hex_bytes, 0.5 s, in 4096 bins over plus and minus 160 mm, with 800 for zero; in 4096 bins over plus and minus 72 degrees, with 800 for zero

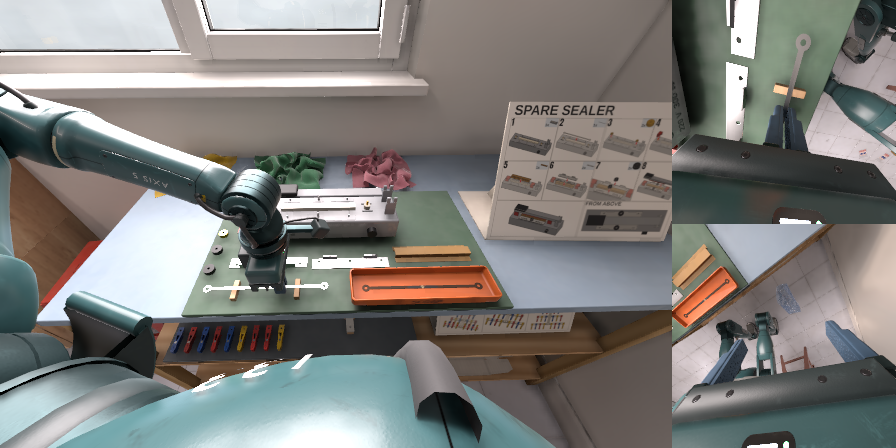R 419 132 106, -1 100 0, 95 1 -31, 110. L -106 405 242, 1 100 0, 3 0 -100, 5. Base. Head 18 45. Camera 437, 0 71 71, 100 0 0

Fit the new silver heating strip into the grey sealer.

80080080080080080000098F5494BF800800800FFF800800800800800
